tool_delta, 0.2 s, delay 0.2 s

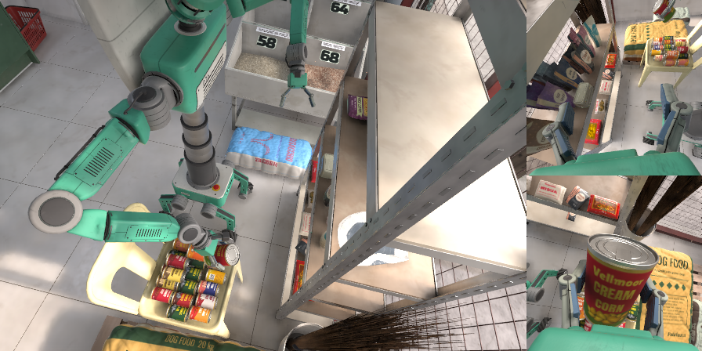R -47 1027 302, 53 84 -14, -18 -5 -98, 73. L 221 826 877, 8 62 -78, -99 0 -10, 116. Base. Camera 1844, 8 84 54, 100 -9 0

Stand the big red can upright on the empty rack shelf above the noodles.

R591479443509505494491 L500500500500500500500 B500500500
